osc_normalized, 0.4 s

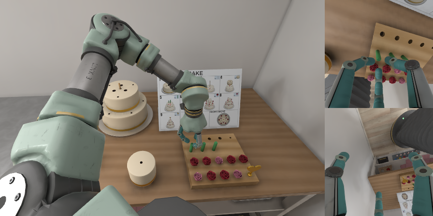R 385 -352 358, 0 0 -100, 0 100 0, 142, tips 0 -82 147, 71 41 147, -71 41 147. L 458 227 107, 5 -9 -99, 100 0 5, 26, tips 0 24 145, 16 -10 144, -16 -10 144. Base. Head 42 40. Camera 88 56 606, 57 51 -64, 67 -74 0

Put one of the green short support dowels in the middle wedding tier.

[0.000, 0.000, 0.000, 0.000, 0.000, 0.000, -1.00, 0.000, 0.000, 0.000, 0.000, 0.000, 0.000, 0.000, 0.000, 0.000, 0.007, 0.005, -0.002, 0.000, 0.000, 0.000, 0.53, 0.000, 0.000, 0.000, 0.021, -0.011, 0.009, -0.025, -0.008, 0.008, 0.000, 0.000, 0.000, 0.000, 0.000]
